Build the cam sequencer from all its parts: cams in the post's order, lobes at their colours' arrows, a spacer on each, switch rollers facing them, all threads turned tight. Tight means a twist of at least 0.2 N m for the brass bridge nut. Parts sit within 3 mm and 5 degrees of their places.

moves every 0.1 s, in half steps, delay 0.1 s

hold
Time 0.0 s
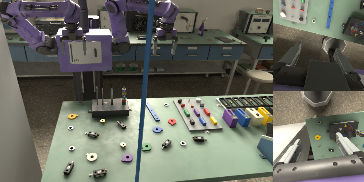C530 R422601507500600500598500520094e340557522 L539597515500600500402500480094e470545563

Le507496508
Le516490521
Le522484531
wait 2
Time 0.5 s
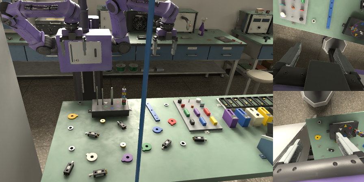C530 R422601507500600500598500520094e340557522 L539598515500600500402500480094e472544566

hold
hold
hold
hold
B500500501
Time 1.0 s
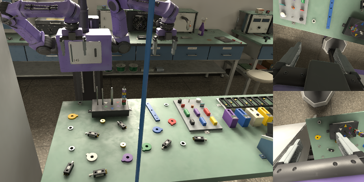C530 R422601507500600500598500520094e340557522 L539597515500600500402500480094e473543567

B501500508
B502500520
L501500502 B503500535
B504500548
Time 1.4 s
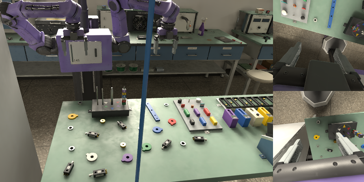C530 R427601506500600500597500525094e344557518 L543597521500600500403500475094e474543569

R504500502 B505500558
L503500503 B506500567
B506500573
B507501578
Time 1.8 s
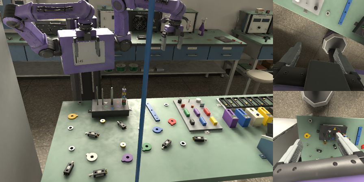C530 R444601508500600500591500542094e361557504 L555597543500600500409500458094e479543578

B507501581
R501498502 L500500503 B507501581
B507501579
B507501574
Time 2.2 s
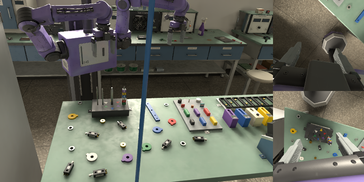C530 R464601514500600500579500562094e384557491 L565598573500600500421500438094e482543590

B506500567
B505500558
B504500548
L499498498 B503500536
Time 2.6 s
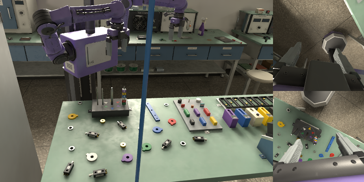C530 R479601521500600500567500574094e404557485 L567598597500600500433500426094e483543599

R499500498 B502500523
L499498496
R497500497 L500500494
hold
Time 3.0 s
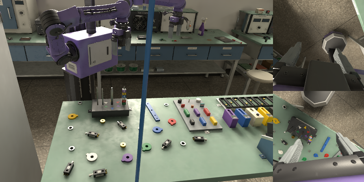C530 R482601523500600500564500577094e408557484 L567597603500600500436500423094e483543601

hold
L500500500
hold
hold
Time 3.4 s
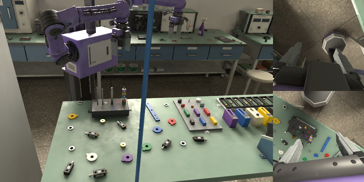C530 R482601523500600500564500577094e408557484 L567598602500600500436500423094e483543601

hold
R504496489500500500461
R510494472
R521496439501508502500
R532504406503518503500
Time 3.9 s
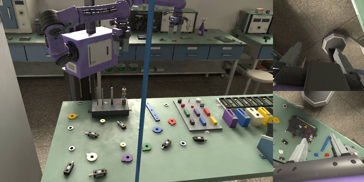C530 R483601520500600500564500577055e408558483 L567597602500600500436500423094e483543601

R539514378507544505500
R545522366509570508500
R544526368512592508500
R542528378515604508500
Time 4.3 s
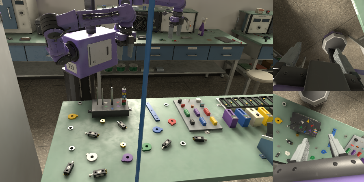C530 R489603501497600505584499555055e410561480 L567597602500600500436500423094e483543601

R537528388517608507500
R535530395517610504500
R534532396518612500500
R534534399519612497500
